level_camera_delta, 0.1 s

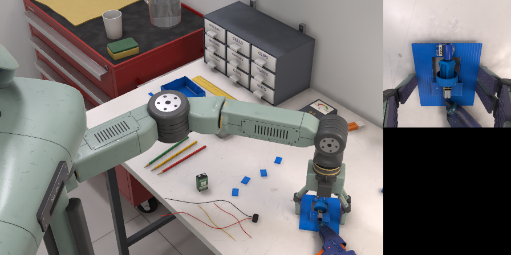R 275 1050 951, 0 100 0, 98 0 -22, 93. Camera 1061, -2 63 78, 100 4 0

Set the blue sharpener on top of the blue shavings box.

R502500508500500500491
